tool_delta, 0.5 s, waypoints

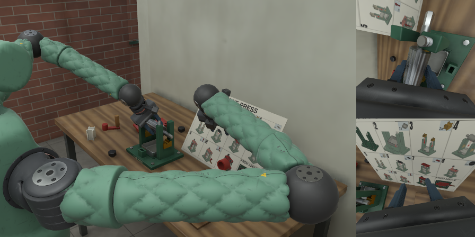R 155 579 1139, 30 82 49, 86 0 -52, 50. L -97 654 1312, 43 84 34, -65 55 -52, 47. Base. Camera 784, 0 42 91, 100 0 0

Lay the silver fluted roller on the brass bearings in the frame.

R500500500500500500500 L500505504501500500490 B500500500
